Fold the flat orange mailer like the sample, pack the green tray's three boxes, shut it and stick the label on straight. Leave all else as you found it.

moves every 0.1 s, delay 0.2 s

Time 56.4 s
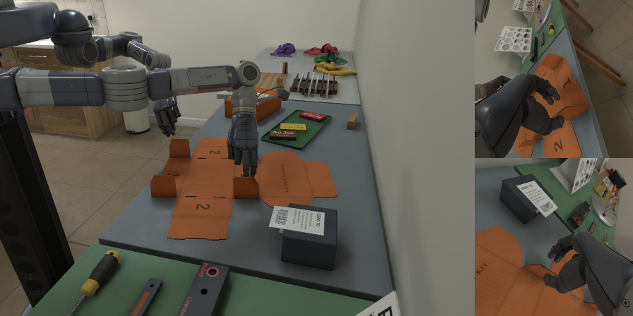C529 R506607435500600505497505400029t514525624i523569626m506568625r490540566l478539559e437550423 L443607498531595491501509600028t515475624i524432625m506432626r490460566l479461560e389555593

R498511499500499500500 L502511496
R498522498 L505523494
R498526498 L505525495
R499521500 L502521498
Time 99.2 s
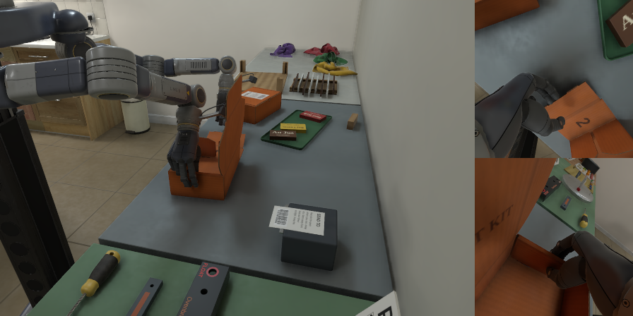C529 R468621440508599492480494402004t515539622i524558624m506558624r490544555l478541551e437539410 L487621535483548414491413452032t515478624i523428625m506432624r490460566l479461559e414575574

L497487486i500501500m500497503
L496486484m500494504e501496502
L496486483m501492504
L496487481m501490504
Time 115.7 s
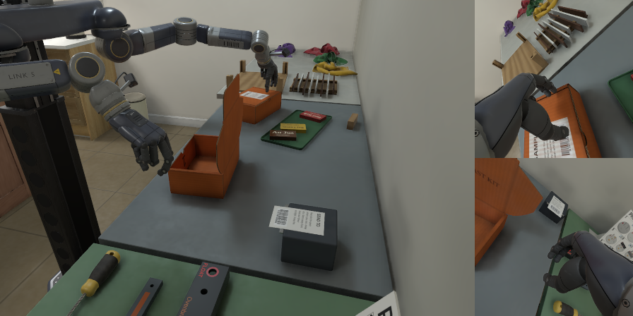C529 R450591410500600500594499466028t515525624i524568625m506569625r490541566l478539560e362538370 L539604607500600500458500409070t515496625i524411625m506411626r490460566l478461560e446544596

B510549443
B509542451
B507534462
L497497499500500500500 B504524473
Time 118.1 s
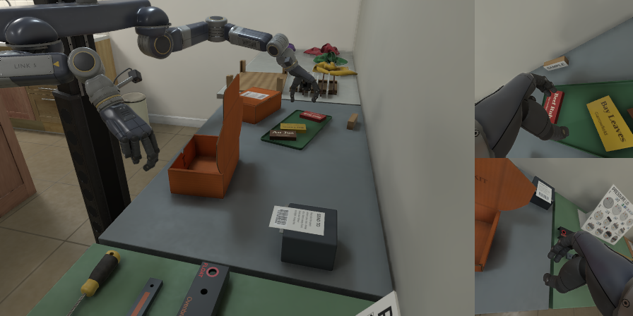C529 R443591416500600500582500443028t515525624i524568625m506569625r490541566l478539560e346538403 L563606567500600501400500504070t515496625i524411625m506411626r490460566l478461560e475544616

L480501479500533500500e497513503
L480501478500534500500e498516501
L479501478500534500500e502519497
L480501479500534500500e506517493
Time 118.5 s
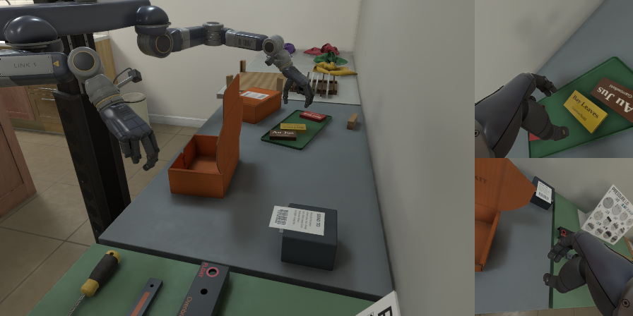C529 R442591416500600500582500443028t515525624i524568625m506569625r490541566l478539560e346538403 L555606557500600500414500552070t515496625i524411625m506411626r490460566l478461560e471550620

L480502479500534500500e509515490
L480501479500533500500e510514488
L480500479500533500500e513511485
L480501479500533500500e514508483
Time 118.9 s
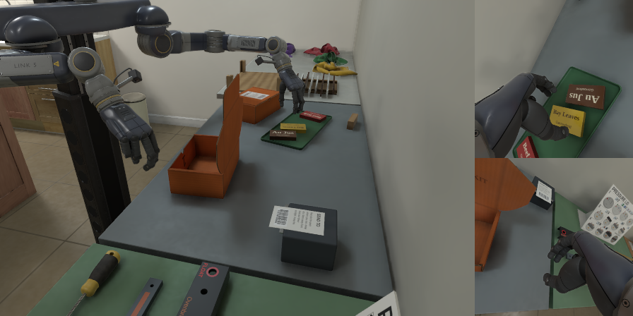C529 R443591416500600500582500443028t515525624i524568625m506569625r490541566l478539560e346538403 L546607548500600500451500587070t515496625i524411625m506411626r490460566l478461560e473557618

L482501481500530500500e514504483
L484500484500525500500e513502484
L489500489500518500500e509501488
L493500494500511500500
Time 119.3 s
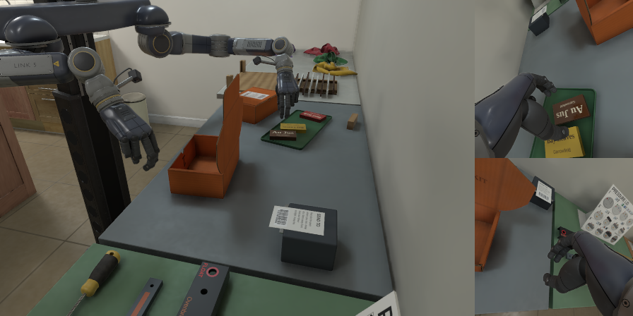C529 R443591416500600500582500443028t515525624i524568625m506569625r490541566l478539560e346537403 L539607539500600500496500600070t515496625i524411625m506411626r490460566l478461560e479561611

L496500497500505500500
hold
L499499501500500500500
hold
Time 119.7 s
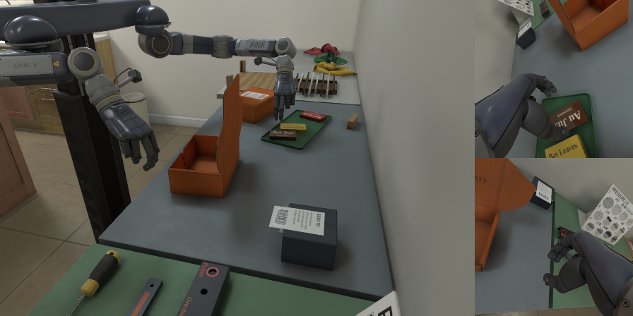C529 R442591416500600500582500443028t515525624i524568625m506569625r490541566l478539560e346538403 L536608536500600500511500599070t515496625i524411625m506411626r490460566l478461560e481561607

L499502500
L499518501
L498535501500501500500
L498537501e498517496
L498531501e498513497
L499524501e498511497
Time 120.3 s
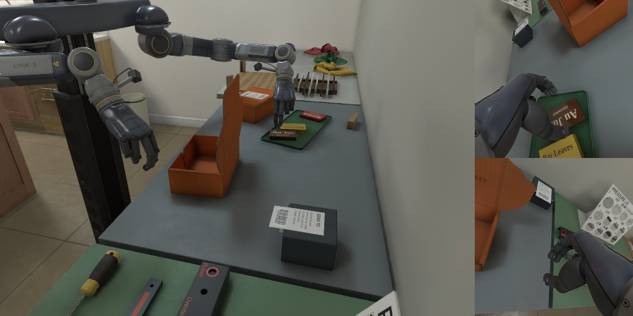C529 R442591416500600500582500443028t515525624i524568625m506569625r490541566l478539560e346538403 L536616536500600500512500599070t515496625i524411625m506411626r490460566l478461560e481566607

L499519500
L499511500
hold
hold
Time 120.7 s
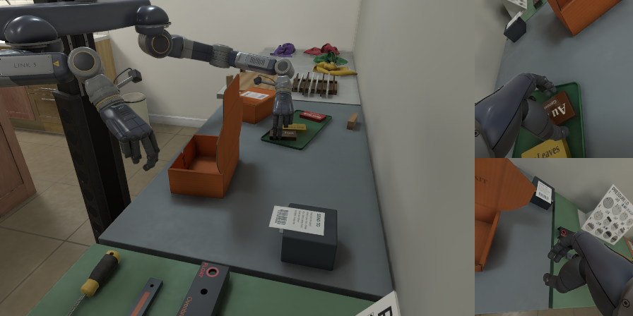C529 R442591416500600500582500443028t515525624i524568625m506569625r490541566l478539560e346537403 L536627536499600500512500599070t515496625i524411625m506411626r490460566l478461560e480571605

hold
Lt500496500i500505500m500505500
hold
Li500505500
Lt500497500i500505500m500505500
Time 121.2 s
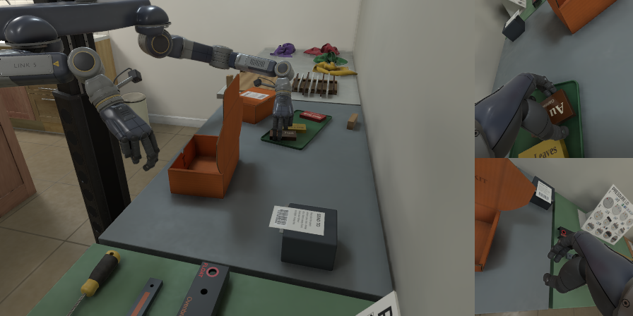C529 R442591416500600500582500443028t515525624i524568625m506569625r490541566l478539560e346538403 L536628536500600500512500599066t515494625i523413625m506413626r490460566l478461560e480571605

Lt500497500i500505500m500505500
Lt500497500i500505500m500505500
Lt500496500i500505500m500506500
Lt500501500i500501500m500501500
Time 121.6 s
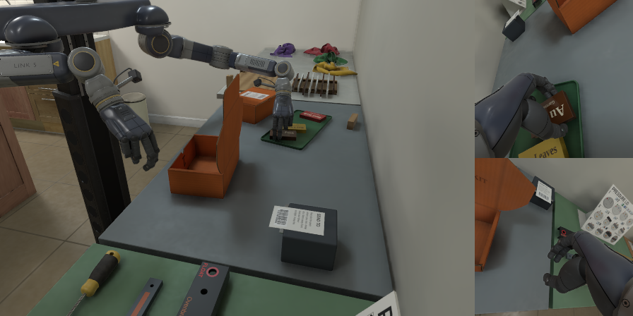C529 R442591416500600500582500443028t515525624i524568625m506569625r490541566l478539560e346538403 L536628536500600500512500599057t515491625i523419625m506418626r490460566l478461560e480571605

Lt500496500i500501500m500502499r500500499
Lt501491500i500503500m500503499r500500497l501499498
Lt501487499i500505500m500505499
Lm500505499r500500497l501499497
Lt500488499i499506500m500507499r500500497l501500497
Li499507499
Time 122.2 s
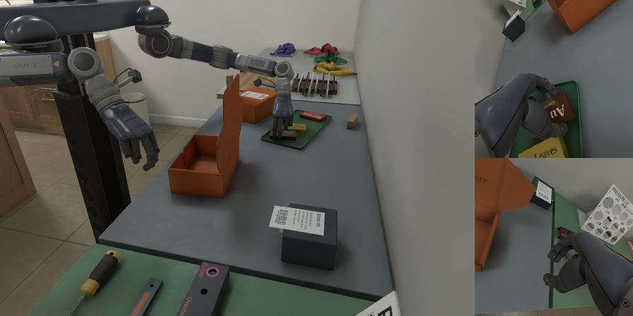C529 R442591416500600500582500443028t515525624i524568625m506569625r490541566l478539560e346538403 L536628536500600500512500599054t515489625i524421626m506420626r490460564l479460558e480571605

Lr500500497l500500498
Lr500500497l500500498
hold
Lr500499497l500499498
hold
